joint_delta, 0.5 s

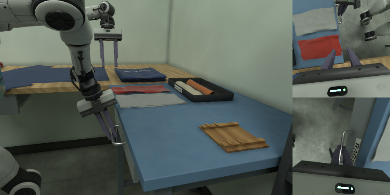R joints 97 16 -128 102 -114 57 13, 486 -83 721, 34 -4 -94, 93 -10 34, 11. L joints 98 39 -89 76 -73 90 -59, 542 192 946, -3 -25 -97, -99 13 -1, 49. Torso joints 291. Base. Camera 354 -734 1087, 36 88 -31, 93 -37 3

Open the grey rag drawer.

R502507506521515506501489 L500500500501500500501500 B500500500
